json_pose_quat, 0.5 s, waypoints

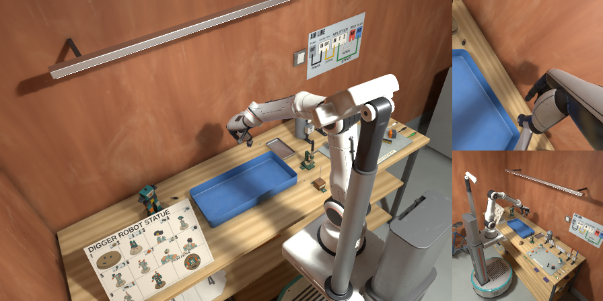R 657 -16 258, 10 -29 -95, 98 20 4, 24, tips 21 35 176, 22 98 179, 9 61 105, -14 57 94, -30 55 85. Base. Camera -339 650 1251, 66 -37 -65, -58 -81 -12
{"arm": {"position": [0.657, -0.016, 0.258], "rotation": [0.131, 0.628, 0.762, -0.082], "gripper": 0.024, "thumb": [0.021, 0.035, 0.176], "index": [0.022, 0.098, 0.179], "middle": [0.009, 0.061, 0.105], "ring": [-0.014, 0.057, 0.094], "little": [-0.030, 0.055, 0.085]}, "base": [0.000, 0.000, 0.000]}

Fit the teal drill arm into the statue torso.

{"arm": {"position": [0.619, -0.219, 0.251], "rotation": [0.153, 0.648, 0.737, -0.116], "middle": [0.009, 0.062, 0.106], "ring": [-0.014, 0.057, 0.095], "little": [-0.029, 0.055, 0.085]}}
